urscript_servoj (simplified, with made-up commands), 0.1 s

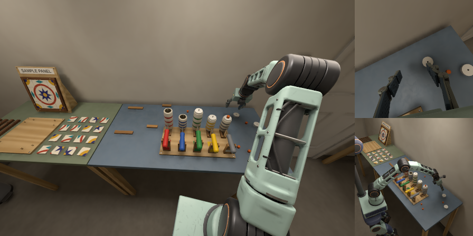R joints 13 44 4 80 1 30 -8, 727 -109 124, 43 -2 -90, -5 -100 0, 75. Torso joints 397. Base. Camera -1 152 675, 68 14 -72, 21 -98 0
servoj([0.2282, 0.7764, 0.0776, 1.3946, 0.0143, 0.5274, -0.1476])
rq_move(116)
set_torso([0.397])
set_base([0.000, 0.000, 0.0000])

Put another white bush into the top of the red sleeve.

servoj([0.2264, 0.8773, 0.0233, 1.2804, 0.0218, 0.5264, -0.0821])
